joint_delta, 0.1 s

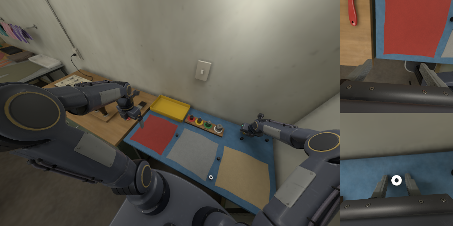R joints 3 53 -2 79 -37 24 22, 655 -232 856, 42 1 -91, 1 -100 0, 39. L joints 25 -7 -4 117 -21 61 -20, 282 396 1027, 0 0 -100, 0 -100 0, 110. Torso joints 530. Base. Camera 42 37 1541, 58 31 -76, 47 -88 0

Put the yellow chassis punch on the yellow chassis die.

R501501500499500500499461 B500500500
